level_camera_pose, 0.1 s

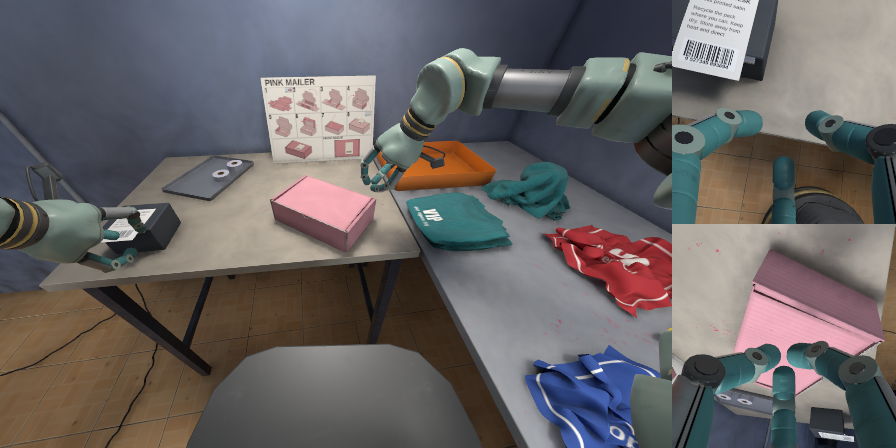R 90 286 469, -37 90 24, -61 -4 -79, 8, tips 0 -12 146, 10 5 147, -10 6 147. L -400 306 299, -7 78 62, 66 -43 62, 38, tips 0 27 147, 23 -13 146, -23 -14 146. Base. Camera 1291, 0 67 74, 100 0 0
R522572367463590524439496421008t500500500i500500500m500500500 L400577325493578562566457562038t500500500i500500500m500500500 B500500500

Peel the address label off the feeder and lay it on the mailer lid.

R523572367463590524439496421008m500501500 L387579323491570571576459550038
